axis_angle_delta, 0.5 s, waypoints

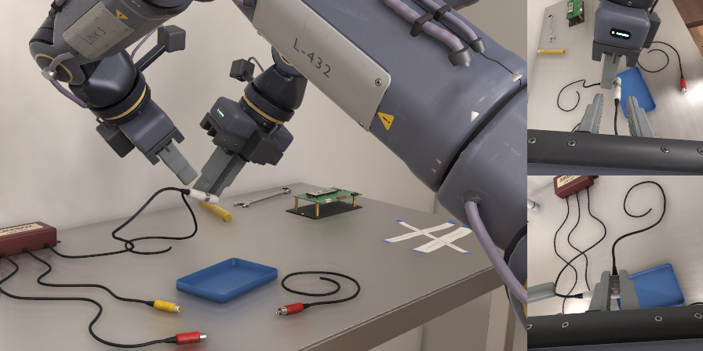R 674 -55 127, 47 27 -84, -7 -94 -34, 10. L 656 11 169, 9 -72 -68, -93 18 -32, 30. Camera -54 620 361, 67 -72 -21, -73 -69 4

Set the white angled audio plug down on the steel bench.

right position: 0.0 0.0 0.0; rotation: -0.28 0.40 -0.88 0.5; gripper: 0.0
left position: 0.0 -0.8 -1.4; rotation: 0.00 -0.24 -0.97 0.4
